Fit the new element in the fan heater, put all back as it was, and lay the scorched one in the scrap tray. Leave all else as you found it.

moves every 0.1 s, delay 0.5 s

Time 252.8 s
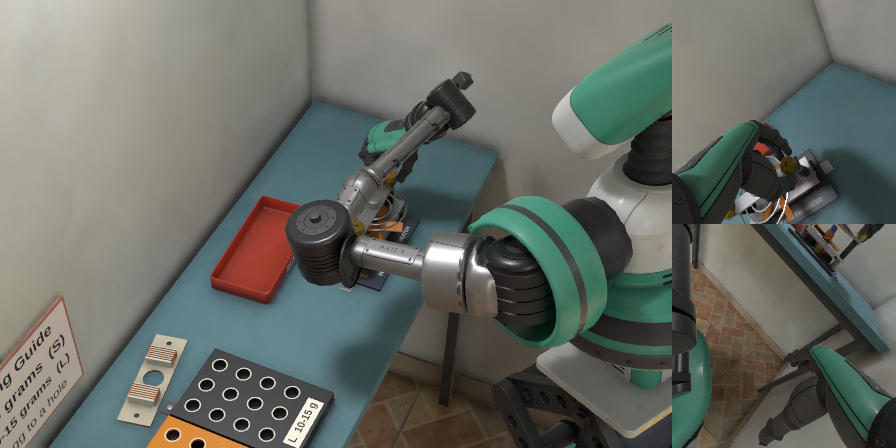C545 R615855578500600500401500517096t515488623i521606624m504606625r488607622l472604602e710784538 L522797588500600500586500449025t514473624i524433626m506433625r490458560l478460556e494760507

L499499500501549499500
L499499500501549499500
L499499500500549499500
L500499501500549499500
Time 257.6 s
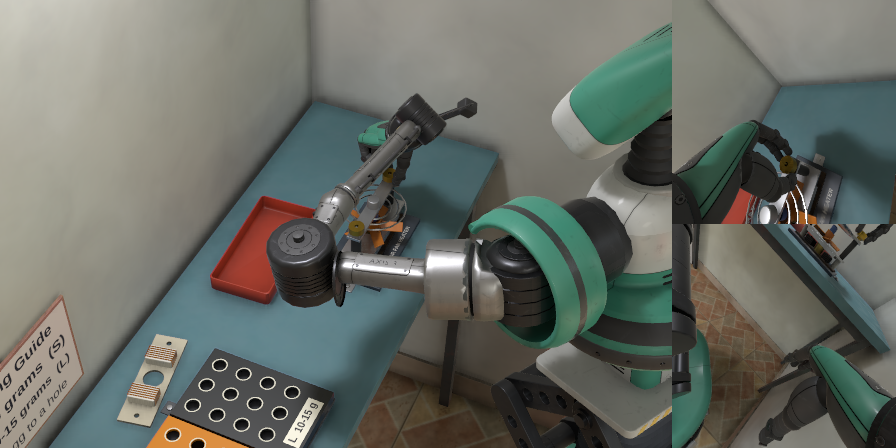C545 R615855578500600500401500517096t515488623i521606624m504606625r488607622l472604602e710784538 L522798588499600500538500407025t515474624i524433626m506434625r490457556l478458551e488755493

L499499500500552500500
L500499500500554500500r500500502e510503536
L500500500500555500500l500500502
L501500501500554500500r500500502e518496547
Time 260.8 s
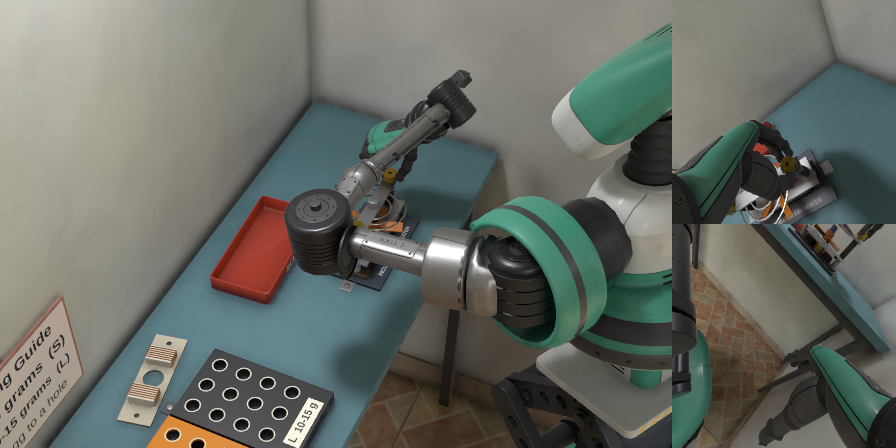C545 R615855578500600500401500517096t515488623i521606624m504606625r488607622l472604602e710785538 L522797588500600501591500458020t514471624i525436625m506436625r490459558l478459552e494755508

L500499500501552499500
L500499500501550499500l500500501
L499499500501548499500r500501503l500500502e499498496
L499499501501547499500l500500502
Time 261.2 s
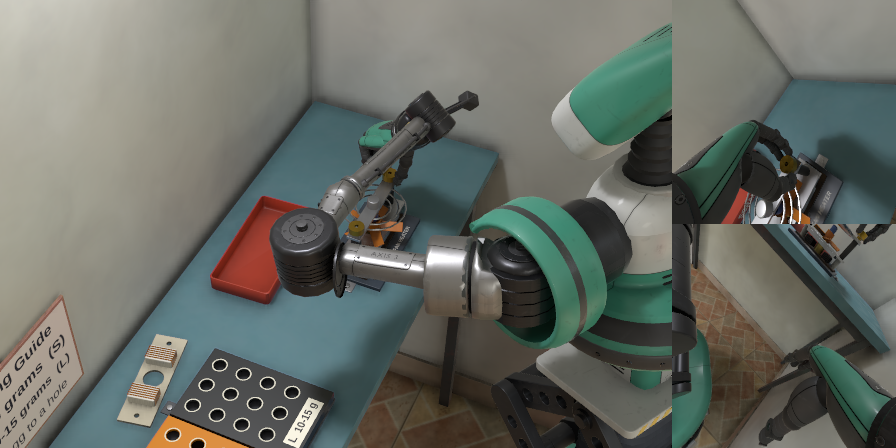C545 R615854578500600500401500517096t515488623i521606624m504606625r488607622l472604602e710784538 L522797588499600500552500414024t514473624i525434625m506433625r490459558l478459552e489754497

L500499501500549499500r500501503
L500499500500552500500r500500502l500500502
L500499500500554500500r500500502
L500499501500554499500t501500500r500500502l500500502
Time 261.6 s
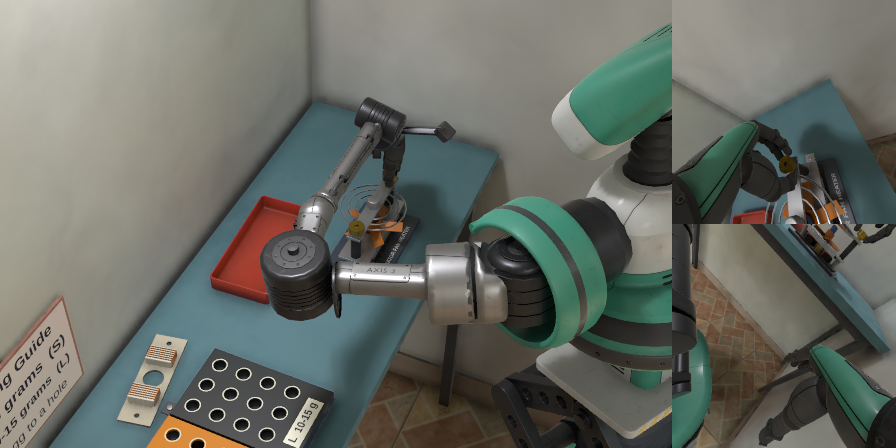C545 R615854578500600500401500517096t515488623i521606624m504606625r488607622l472604602e710784538 L522797588499600500478499402025t514474624i524433625m506433625r490459560l478459554e486753486

L501499501500554499500r500500502e519497547
L501500500500554500500i500501500l501501502
L500500500500547501500t500495500i500505500m500505500
L500499500500536501500
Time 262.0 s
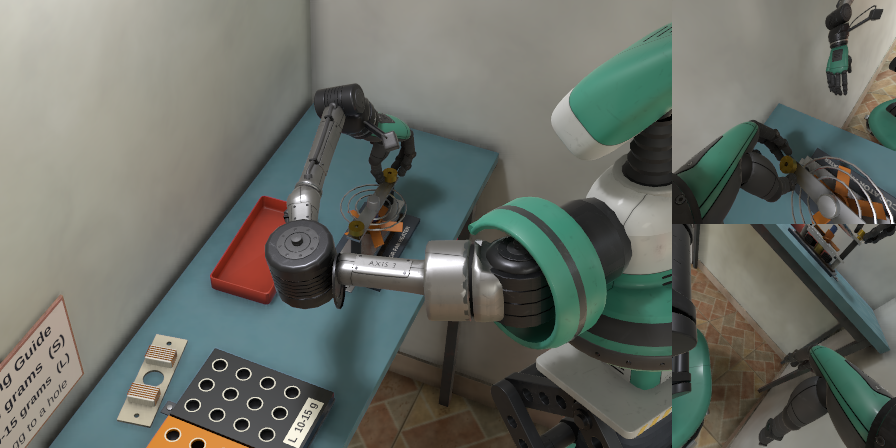C545 R615854578500600500401500517096t515488623i521606624m504606625r488607622l472604602e710785538 L522797588499600500417499444025t514474624i524433625m506433625r490460563l478460557e488755493

L500499499500522501500t500501500i500505500m500505500
L500500499499509501500t500499500i500501500
Lt500491498i499504499m500502499r500500499
L499500500500500501500t501483496i499506498m500504498r500500497l500500497
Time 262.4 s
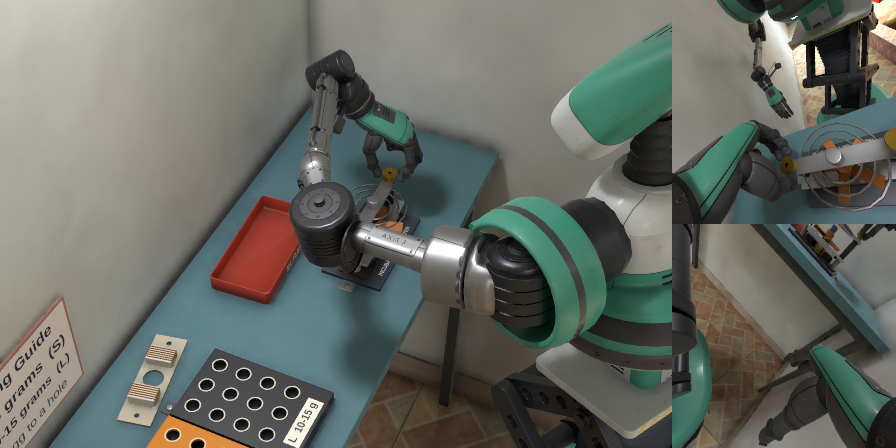C545 R615855578500600500401500517096t515488623i521606624m504606625r488607622l472604602e710785538 L522797588501600501402501520025t515474624i524434625m506433625r490460566l479460559e496755512

Lt500485496
L500500500500493501500i499506498m500506498r500500497
L500500500500482501500i499507498r500500497l501500498e490500486
L500500500500469500500l501499498
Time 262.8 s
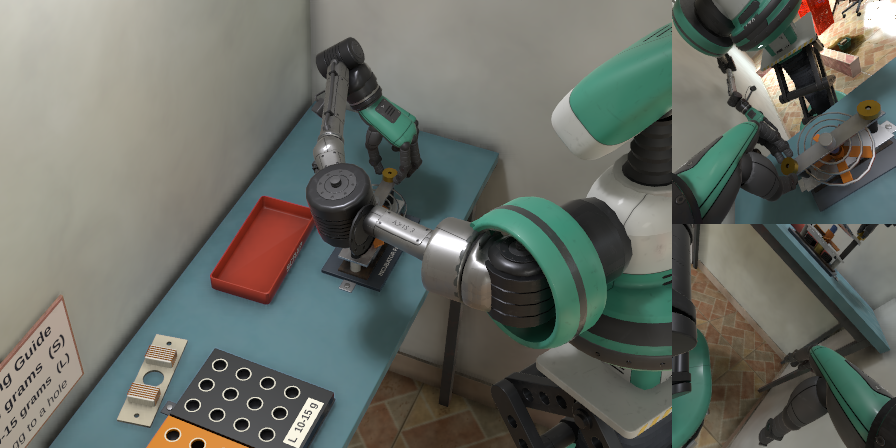C545 R615854578500600500401500517096t515488623i521606624m504606625r488607622l472604602e710785538 L522797588501600501411501545021t516474625i524437626m506438626r490460566l479461559e501754521

L499500500500456500500t502486496r500500497l501499498
L499500500501448500500t502485496m500507497r500500497l500500498e476504453
L499500500501446500500t502484496i498508498m500508497l500500498
L500500499501446500500t502483495i498509497r499499497l500500498
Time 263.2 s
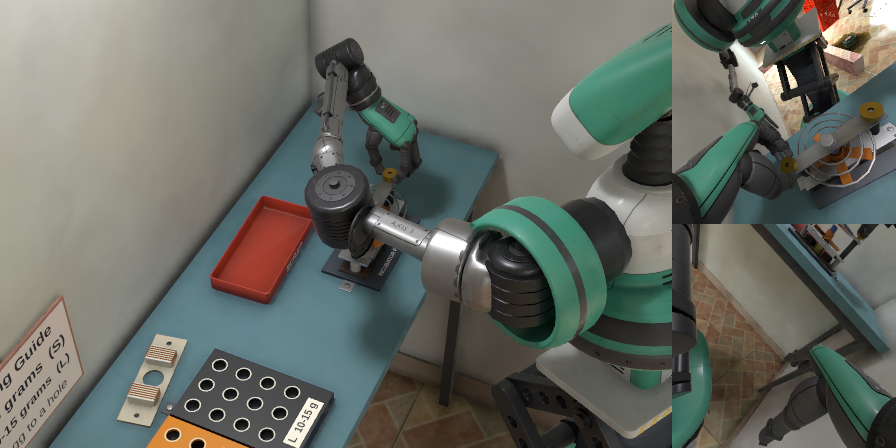C545 R615855578500600500401500517096t515488623i521606624m504606625r488607622l472604602e710785538 L522797588500600501408499538018t515471624i524438625m506438625r491460562l479460556e501754520

L500500500500446500500l500499498
L499500500500448499500t503483495m500509496e491489468
L499500500501451500500r500499499l500499499
L500501499501452500500e498497488
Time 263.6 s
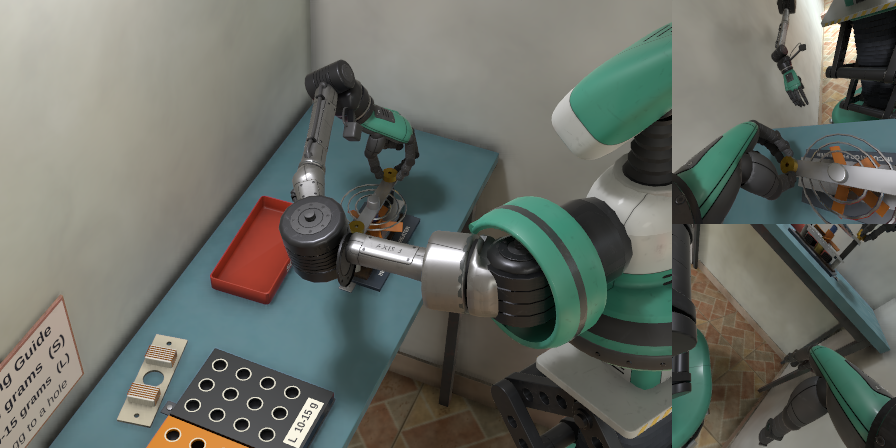C545 R615855578500600500401500517096t515488623i521606624m504606625r488607622l472604602e710784538 L522797588499600500402499482018t515471624i525438626m506437625r491460560l479460554e492756505

L500500499500451500500e501506500
L500500500500449500500r500498499
L500501500500447500500
L500500500500446500500
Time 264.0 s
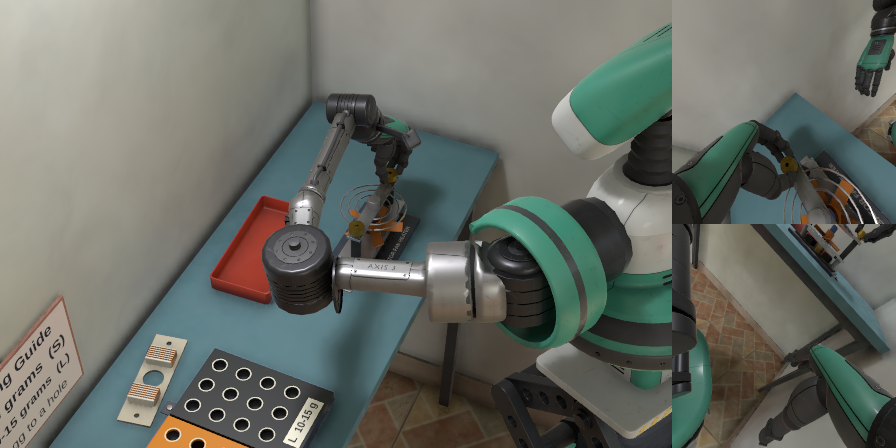C545 R615855578500600500401500517096t515488623i521606624m504606625r488607622l472604602e710784538 L522797588499600500452500412018t515470624i525438625m506437625r490459557l479459552e487754488

L500500500499445500500e512500543
L500500500499449501500t502489497i498506498m499506498
L500500500499459501500t500497500i500501500m500501500e515499537
L500500500499475501500t500501500i500499500m500499500
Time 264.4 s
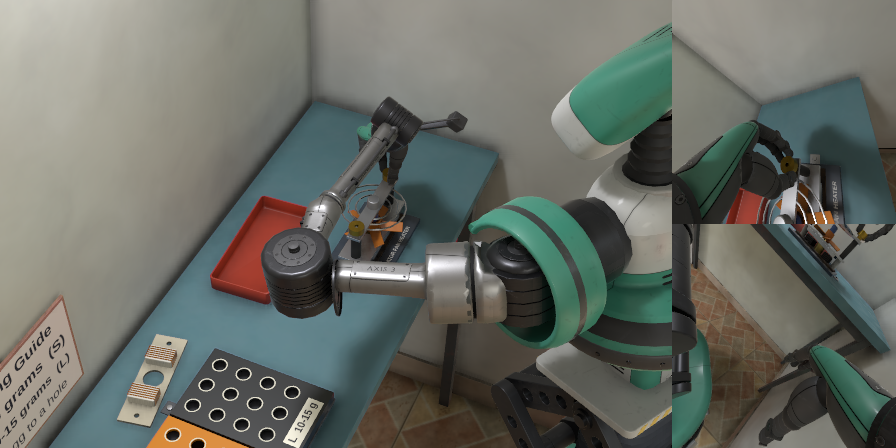C545 R615855578500600500401500517096t515488623i521606624m504606625r488607622l472604602e710784538 L522797588500600501524501403017t515470624i525438625m507437625r490458556l478458551e487754487

L500500500499499501500t500501500i500498500m501498500
L500501499499521500500t501501500i500498500m500498500
L500500499499539500500t501502500i500497500m500498500
L500500499499549500500m500498500e485494460
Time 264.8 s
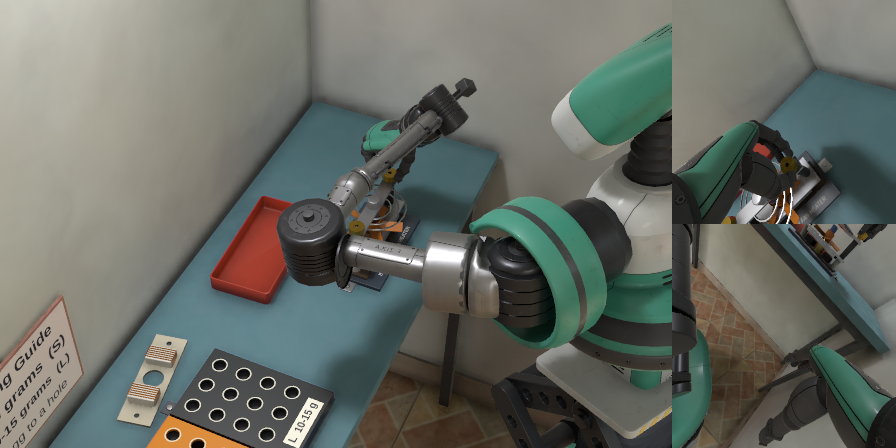C545 R615855578500600500401500517096t515488623i521606624m504606625r488607622l472604602e710785538 L522797588500600501584501446018t515471624i524437625m506437625r490457556l478458551e491755503

L500500499500553500500
L500499500500554500500i500498500r500501501l500500501
L499499500500552499500i499499500r500502504
L499499500501550499500r500501504l501503503
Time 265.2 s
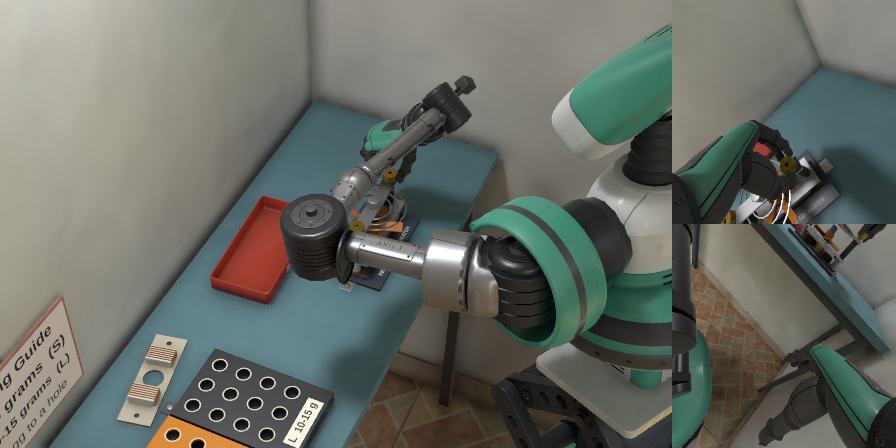C545 R615855578500600500401500517096t515488623i521606624m504606625r488607622l472604602e710785538 L522797588500600501579501439023t515473625i525435626m506435626r490457556l478458551e492755505

L499499500501548499500r500501503l501503504e499498496
L500499501500547499500r500501505l500501503
L500499501500549499500l500500502
L500500501500552499500t500499500r500500504l501501502
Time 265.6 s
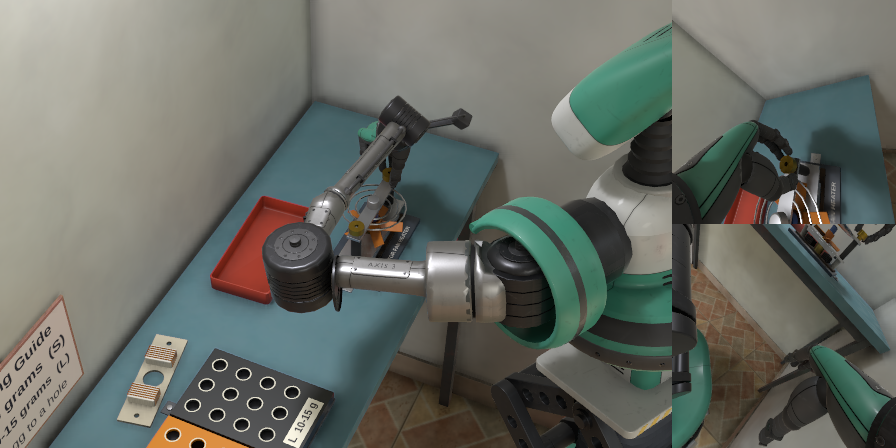C545 R615854578500600500401500517096t515488623i521606624m504606625r488607622l472604602e710784538 L522797588498600499512500401026t515474625i525433626m507433626r490458556l478458552e487753489

L500499501500554500500r500500502l500500502
L501499500500554500500r500500502l500500502
L501500500500554500500l500500502e519497547
L500500500500554500500t500498500i500502500m500502500l500500502
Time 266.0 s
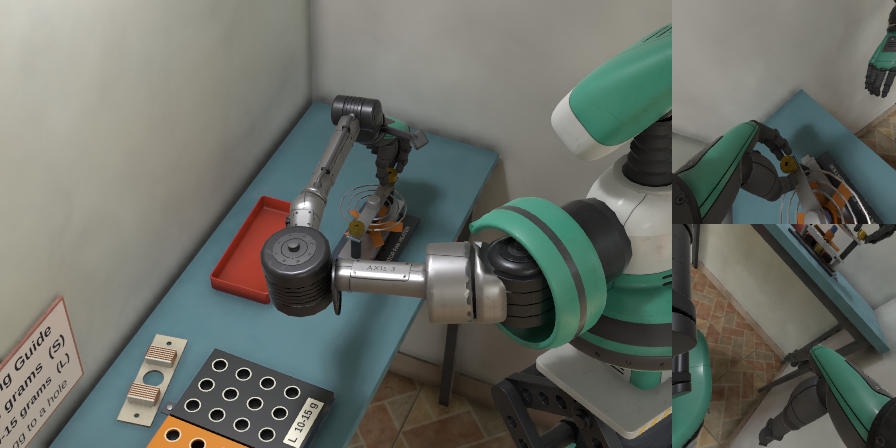C545 R615854578500600500401500517096t515488623i521606624m504606625r488607622l472604602e710785538 L522797588499600500444499417026t515474625i524432626m507433626r490460562l478461555e486753487

L500499500500546501500t500494500i500506500m500506500
L501499500499534501500
L500500499499513501500t500499500i500506500m500506500
L499500499499489501500t500494498i500503499m500502499
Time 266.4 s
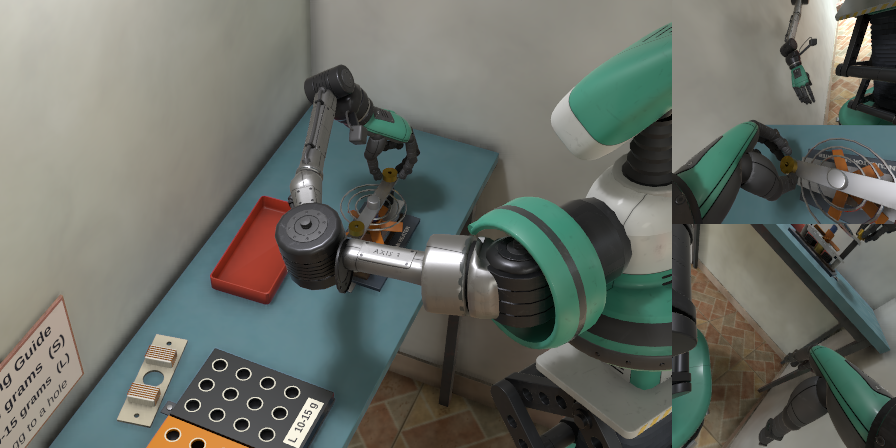C545 R615855578500600500401500517096t515488623i521606624m504606625r488607622l472604602e710785538 L522797588500600501402500483025t515473625i524432626m507433626r490460565l478461558e491757502

L499500499500469501500t500486496i499505498m499504498r500500498l501499498e483502474
L499500499500455501500t502479493i498507497m499506496r500500497
L499500499500447500500i498508498m499507497l501499497
L500499499500445500500t504481494i498509497m500508496r500500497e479500451
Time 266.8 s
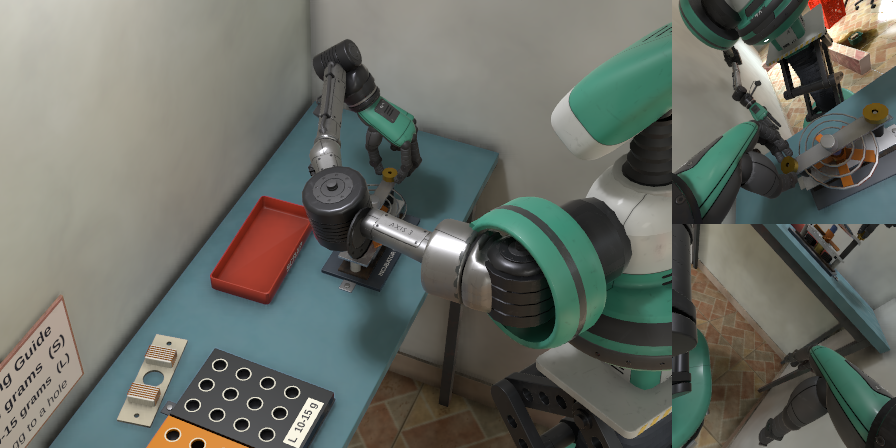C545 R615855578500600500401500517096t515488623i521606624m504606625r488607622l472604602e710785538 L522797588501600501409500541020t516472625i524436626m507438626r490460566l478461559e500754519

L500499499500445500500m500508497r500500497l500500498
L500499500501445500500t505482495l500500498
L501499499501448500500i499510497r500500497l500500498
L501499499501451500500
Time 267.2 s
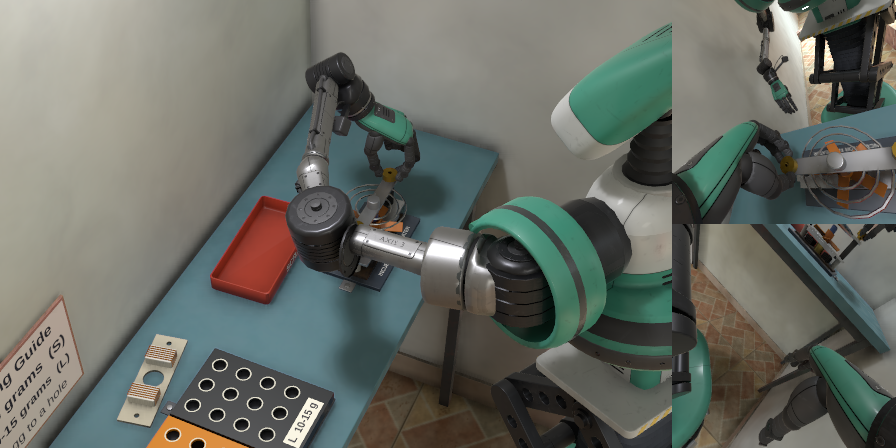C545 R615855578500600500401500517096t515488623i521606624m504606625r488607622l472604602e710785538 L522797588499600501400499491018t513470624i524437625m506438625r491460563l479460558e495756510

L501500500501452500500r499499497l500499498
L501500500501450500500e501503500
L501500500500448500500
L501500500500447500500r500499498l500499498
